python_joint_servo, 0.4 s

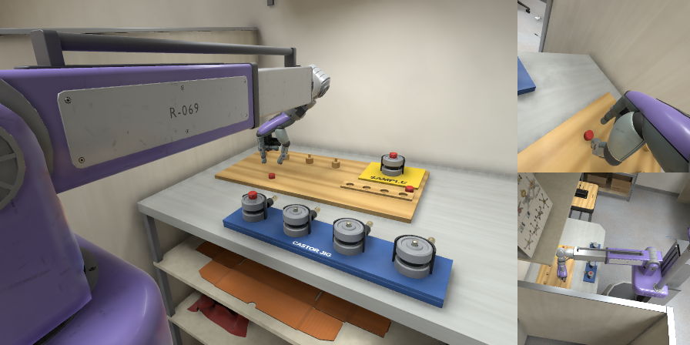R joints -4 86 218 36 -96 -104, 696 148 68, 0 0 -100, -32 95 0, 13, tips 15 25 122, 15 70 123, 6 36 87, -8 31 78, -18 32 70. Torso joints 598. Base. Camera 28 -292 365, 75 54 -39, 57 -82 -7
arm.servo_j([-0.067, 1.501, 0.218, 0.622, -1.667, -1.814])
arm.gripper.move(0.013)
arm.move_thumb(0.015, 0.025, 0.122)
arm.move_index(0.015, 0.070, 0.123)
arm.move_middle(0.006, 0.036, 0.087)
arm.move_ring(-0.008, 0.031, 0.078)
arm.move_little(-0.018, 0.032, 0.070)
torso.move(0.598)
base.move(0.000, 0.000, 0.000)

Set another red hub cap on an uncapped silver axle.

arm.servo_j([-0.068, 1.488, 0.218, 0.622, -1.656, -1.822])
arm.move_index(0.014, 0.070, 0.123)
arm.move_ring(-0.008, 0.031, 0.077)
